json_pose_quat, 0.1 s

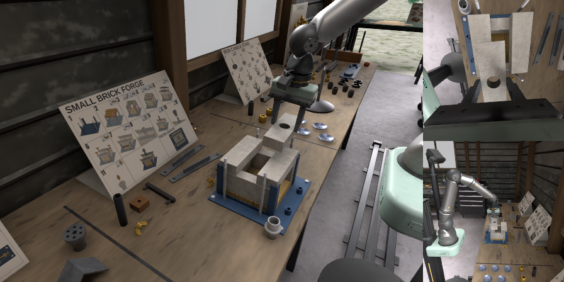R 423 160 210, 8 -1 -100, 100 0 8, 56. Base. Camera 246 837 556, 45 -72 -52, -85 -53 0
{"arm": {"position": [0.423, 0.160, 0.210], "rotation": [0.030, 0.707, 0.706, 0.024], "gripper": 0.056}, "base": [0.000, 0.000, 0.000]}

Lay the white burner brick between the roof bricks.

{"arm": {"position": [0.447, 0.206, 0.212], "rotation": [0.034, 0.710, 0.702, 0.033], "gripper": 0.046}}
